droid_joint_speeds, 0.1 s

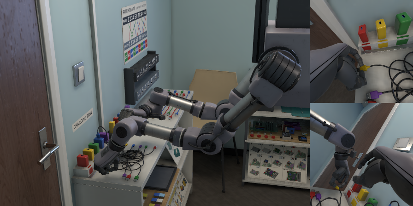R joints 27 -8 79 75 -66 -69, 616 41 155, 29 75 -60, 28 53 80, 7, tips 21 28 125, 22 66 125, 5 34 76, -11 32 67, -26 33 61. L joints 32 -12 66 -16 -69 34, 646 167 27, -6 -24 -97, -90 -40 15, 4, tips 15 -33 108, 22 -58 110, 5 -45 63, -12 -43 56, -28 -40 51. Torso joints 457. Base. Camera 103 1376 785, 26 -91 -34, -96 -26 -3

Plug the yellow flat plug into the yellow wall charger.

[0.03, -0.02, -0.11, 0.01, 0.03, -0.07, 0.93, 0.000, 0.000, 0.000, 0.000, 0.000, 0.000, 0.000, 0.000, 0.000, 0.000, 0.000, 0.000, 0.000, 0.000, 0.000, 0.00, 0.00, 0.07, 0.09, -0.08, -0.01, 1.00, 0.000, 0.000, 0.000, 0.000, 0.000, 0.000, 0.000, 0.000, 0.000, 0.000, 0.000, 0.000, 0.000, 0.000, 0.000, 0.000, 0.000, 0.000, 0.00]
